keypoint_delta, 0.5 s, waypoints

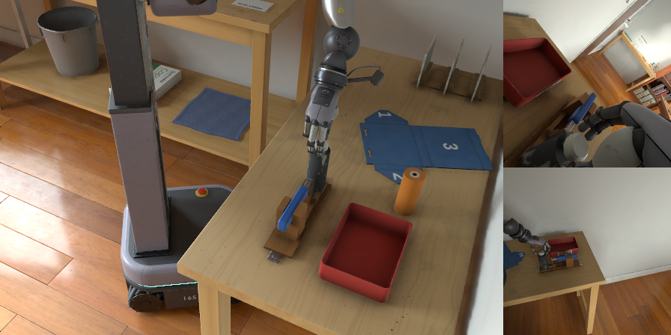R 157 638 812, 0 100 -1, -43 -1 -90, 37, tips 13 15 105, 20 64 105, 5 64 105, -9 34 55. Base. Camera 773, 2 66 75, 100 -3 0

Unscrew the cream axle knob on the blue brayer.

R500500498497500492505500508t500505500i500495500m500495500r500500500 B500500500
